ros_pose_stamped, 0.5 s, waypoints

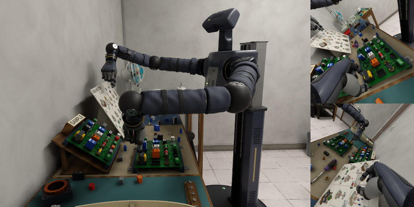R 646 -102 263, 0 0 -100, 18 98 0, 8, tips 15 31 124, 15 63 126, 7 44 74, -10 40 66, -21 39 59. L 548 378 83, 0 0 -100, 9 100 0, 14, tips 15 -27 125, 15 -67 125, 7 -44 71, -10 -41 65, -21 -39 58. Base. Camera 593 1065 401, -15 -97 -21, -99 16 -3
right_pose: {position: {x: 0.6458, y: -0.1018, z: 0.2630}, orientation: {x: -0.088, y: -0.996, z: 0.000, w: 0.002}}
right_gripper: {position: 0.0077}
right_thumb: {thumb_x: 0.0154, thumb_y: 0.0306, thumb_z: 0.1240}
right_index: {index_x: 0.0152, index_y: 0.0628, index_z: 0.1256}
right_middle: {middle_x: 0.0066, middle_y: 0.0439, middle_z: 0.0738}
right_ring: {ring_x: -0.0097, ring_y: 0.0402, ring_z: 0.0658}
right_little: {little_x: -0.0212, little_y: 0.0393, little_z: 0.0594}
left_pose: {position: {x: 0.5485, y: 0.3784, z: 0.0827}, orientation: {x: -0.045, y: -0.999, z: 0.001, w: 0.001}}
left_gripper: {position: 0.0140}
left_thumb: {thumb_x: 0.0148, thumb_y: -0.0267, thumb_z: 0.1246}
left_index: {index_x: 0.0152, index_y: -0.0672, index_z: 0.1255}
left_middle: {middle_x: 0.0067, middle_y: -0.0442, middle_z: 0.0715}
left_ring: {ring_x: -0.0096, ring_y: -0.0408, ring_z: 0.0652}
left_little: {little_x: -0.0208, little_y: -0.0391, little_z: 0.0581}
base: {forward: 0.0000, left: 0.0000, turn_left: 0.000}

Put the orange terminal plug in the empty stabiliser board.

right_pose: {position: {x: 0.6458, y: -0.1015, z: 0.2625}, orientation: {x: -0.088, y: -0.996, z: 0.000, w: 0.002}}
right_thumb: {thumb_x: 0.0152, thumb_y: 0.0306, thumb_z: 0.1239}
right_index: {index_x: 0.0151, index_y: 0.0626, index_z: 0.1255}
right_middle: {middle_x: 0.0065, middle_y: 0.0437, middle_z: 0.0744}
right_ring: {ring_x: -0.0098, ring_y: 0.0402, ring_z: 0.0663}
right_little: {little_x: -0.0211, little_y: 0.0393, little_z: 0.0598}
left_pose: {position: {x: 0.5658, y: 0.4389, z: 0.0447}, orientation: {x: 0.078, y: -0.997, z: -0.001, w: 0.000}}
left_gripper: {position: 0.0166}
left_thumb: {thumb_x: 0.0146, thumb_y: -0.0246, thumb_z: 0.1246}
left_index: {index_x: 0.0146, index_y: -0.0688, index_z: 0.1255}
left_middle: {middle_x: 0.0057, middle_y: -0.0440, middle_z: 0.0729}
left_ring: {ring_x: -0.0097, ring_y: -0.0410, ring_z: 0.0656}
left_little: {little_x: -0.0208, little_y: -0.0391, little_z: 0.0595}
base: {forward: -0.0001, left: 0.0000, turn_left: 0.000}
